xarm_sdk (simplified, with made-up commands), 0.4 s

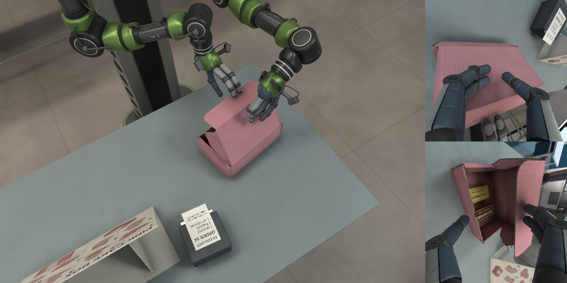R 446 19 178, 73 1 -68, 68 1 73, 95, tips 0 -57 146, 12 55 147, -12 55 147. L 583 15 198, 0 -42 -91, 1 -91 42, 20, tips 0 19 146, 12 -17 146, -12 -18 147. Base. Camera 927 -395 1004, -40 28 -87, 64 77 -4
right.set_servo_cartesian([446.1, 18.8, 178.3, 133.0, 0.0, 90.9])
right.set_gripper_position(639)
right.move_thumb(0.0, -56.8, 145.6)
right.move_index(11.5, 55.1, 146.7)
right.move_middle(-11.5, 55.1, 146.7)
left.set_servo_cartesian([583.0, 15.0, 197.6, 155.0, 0.1, 0.7])
left.set_gripper_position(134)
left.move_thumb(0.0, 19.0, 145.5)
left.move_index(11.5, -17.3, 146.3)
left.move_middle(-11.5, -18.5, 147.2)
base.move(0.0, 0.0, 0.0)

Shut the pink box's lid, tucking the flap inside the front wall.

right.set_servo_cartesian([466.6, 17.7, 126.7, 122.0, -0.1, 92.0])
right.set_gripper_position(647)
right.move_thumb(0.0, -57.5, 145.6)
right.move_index(11.5, 55.8, 146.7)
right.move_middle(-11.5, 55.8, 146.6)
left.set_servo_cartesian([582.6, 14.6, 197.7, 154.9, 0.1, 0.7])
left.set_gripper_position(136)
left.move_thumb(0.0, 19.1, 145.5)
left.move_index(11.5, -17.7, 145.9)
left.move_middle(-11.5, -17.9, 146.4)
base.move(0.1, -0.2, 0.0)
